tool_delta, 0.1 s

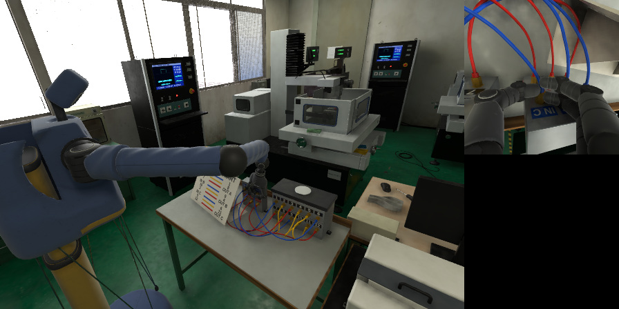R 88 802 1175, -16 97 20, -74 -25 63, 1, tips 0 -14 160, 15 5 160, -15 14 162. Base. Camera 1787, -3 40 92, 100 7 0

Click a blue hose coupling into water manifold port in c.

R498499501500499500499t500515490i500490494m500483491 B500500501
